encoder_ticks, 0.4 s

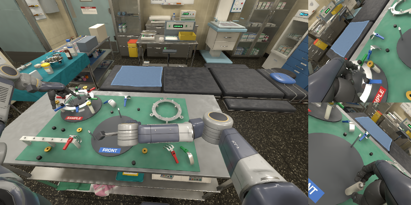R joints -7 72 -89 90 33 -87 87, 428 145 76, 2 3 -100, 98 19 2, 22, tips 15 29 124, 24 67 125, 6 65 125, -10 43 56, -22 41 51. L joints 62 79 -54 44 85 -83 -53, 562 522 179, 0 0 -100, -88 48 0, 72, tips 15 12 123, 15 -105 124, 6 -44 74, -10 -40 66, -21 -38 60. Torso joints 594. Base. Camera 117 7 610, 73 4 -68, 6 -100 0
1971,2863,1036,3071,2428,1063,3038,22,15,29,124,24,67,125,6,65,125,-10,43,56,-22,41,51,2754,2949,1434,2551,3020,1103,1448,72,15,12,123,15,-105,124,6,-44,74,-10,-40,66,-21,-38,60,594,0,0,2048

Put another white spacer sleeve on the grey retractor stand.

1990,2874,1047,3087,2443,1065,3009,31,15,24,124,24,70,125,6,70,126,-10,41,64,-21,39,58,2754,2949,1434,2551,3020,1103,1449,71,15,12,123,16,-106,124,6,-44,74,-10,-40,67,-21,-38,60,594,0,0,2048
